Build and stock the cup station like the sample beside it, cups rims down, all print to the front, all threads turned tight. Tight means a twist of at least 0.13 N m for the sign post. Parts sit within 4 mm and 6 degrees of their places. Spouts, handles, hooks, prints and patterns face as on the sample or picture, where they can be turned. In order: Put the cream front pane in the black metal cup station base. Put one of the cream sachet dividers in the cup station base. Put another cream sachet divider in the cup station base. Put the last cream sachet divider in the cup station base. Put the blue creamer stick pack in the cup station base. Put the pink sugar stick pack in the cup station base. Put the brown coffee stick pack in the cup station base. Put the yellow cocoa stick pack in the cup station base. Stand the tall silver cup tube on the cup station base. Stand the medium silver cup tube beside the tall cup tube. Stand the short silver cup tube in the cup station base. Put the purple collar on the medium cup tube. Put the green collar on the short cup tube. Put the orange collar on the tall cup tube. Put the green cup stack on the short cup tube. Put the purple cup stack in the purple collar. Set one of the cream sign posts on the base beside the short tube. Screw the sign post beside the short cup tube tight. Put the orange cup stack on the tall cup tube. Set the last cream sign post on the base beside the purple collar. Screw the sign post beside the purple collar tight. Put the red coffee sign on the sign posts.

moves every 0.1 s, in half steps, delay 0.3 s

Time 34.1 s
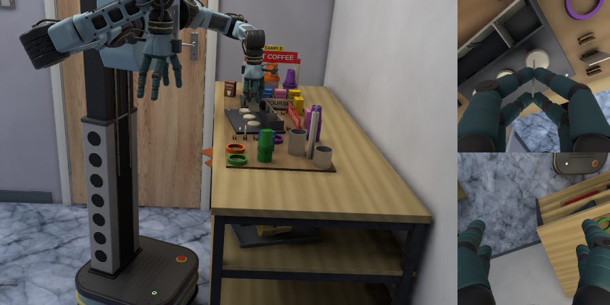C523 R462577536500600500535500594112t519434631i519566631m481566631r481434631e393555536 L534622682508600501467503406000t519507630i519493631m481492630r481506631e509566756

L546494568496448493500
L544498566496448493500
L534508553497458494500
L523516539497470497500
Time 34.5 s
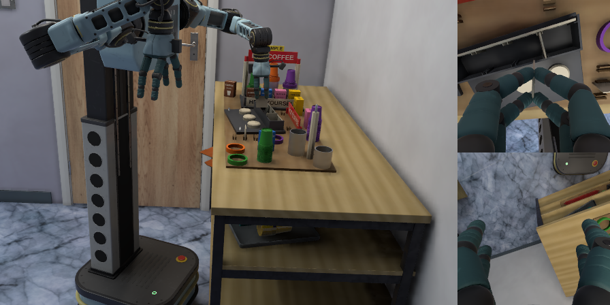C523 R462577536500600500535500594112t519434631i519566631m481566631r481434631e393555536 L542621693510599501497502400000t519507630i519493631m481492630r481506631e504562762

L511514523499484499500
hold
hold
L499500501m500516492
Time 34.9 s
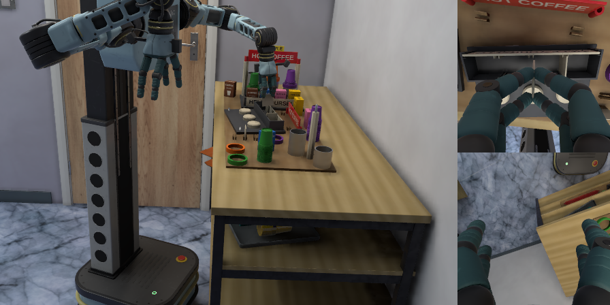C523 R462577537500600500535500594112t519434631i519566631m481566631r481434631e393555536 L547623701512599502517500401000t519507630i519493631m481492630r481506631e501560765

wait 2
L499500501499494499500
L499502501497488500500
L499508501497488500500
L499514501
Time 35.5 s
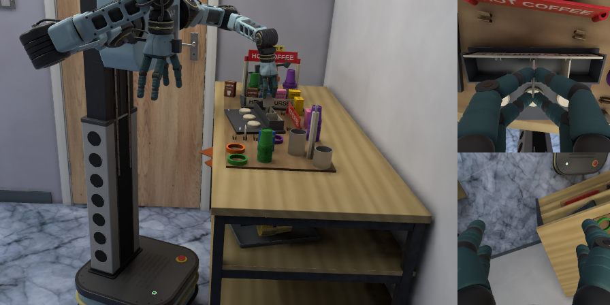C523 R462577536500600500535500594112t519434631i519566631m481566631r481434631e393555536 L547623701512599502519499402000t519507630i519493631m481492630r481506631e501560765

L499518501
L499518501
L497512500
L494508500
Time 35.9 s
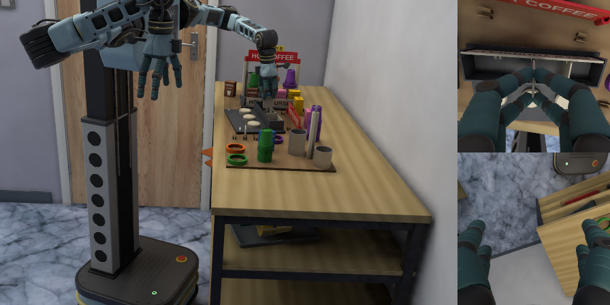C523 R462577536500600500535500594112t519434631i519566631m481566631r481434631e393555536 L547625701512599501523499403000t519507630i519493631m481492630r481506631e501560765

L497504500499500504500
L499502501497500509500
L506502503496500516500
L509506503496500521500
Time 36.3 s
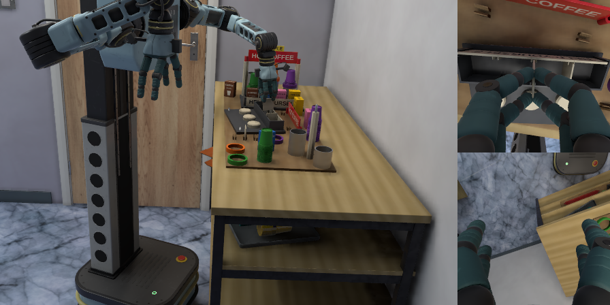C523 R462577536500600500535500594112t519434631i519566631m481566631r481434631e393555536 L547627701511599501523498403000t519507630i519493631m481492630r481506631e501561765

L509512503497500517500
L506520503
L501532501
L499542501
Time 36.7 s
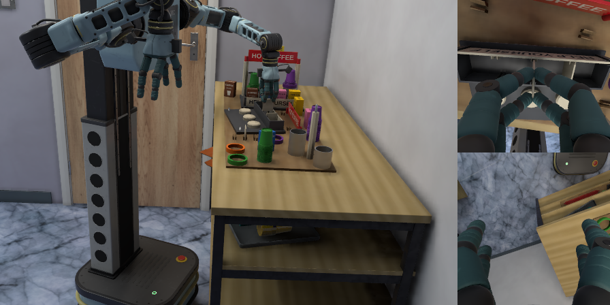C523 R463577536500600500535500594112t519434631i519566631m481566631r481434631e393555536 L548629701501600499523499403000t519507630i519493631m481492630r481506631e503562763

L497540500
L499530501
hold
L499506501
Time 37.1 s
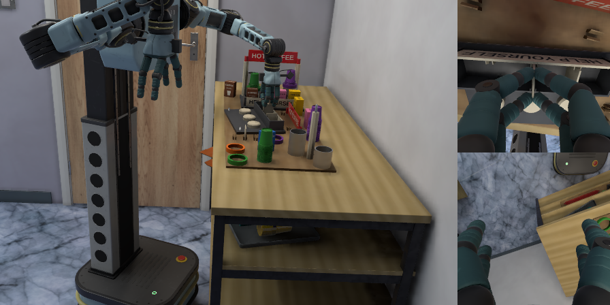C523 R462577537500600500535500594112t519434631i519566631m481566631r481434631e393555536 L548634701500600499523499403000t519507630i519493631m481492630r481506631e503565762

hold
hold
Lt500496498i500507497m500508496r500493497
Lt500499500i500499500m500500499r500499500
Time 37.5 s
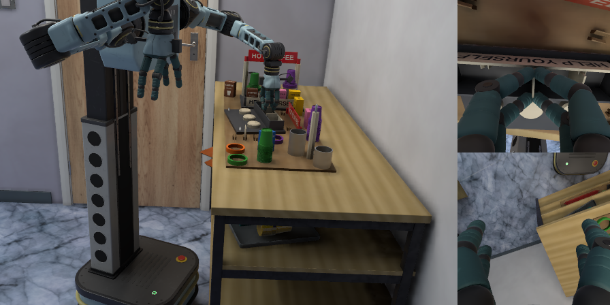C523 R462577536500600500535500594112t519434631i519566631m481566631r481434631e393555536 L548636701501600499523499403000t519507630i519494630m481492630r481506631e503565762

Lt500502500i500498500m500498500r500502500
Lt500504500i500496500m500496500r500504500
hold
Li500497500
Li500497501
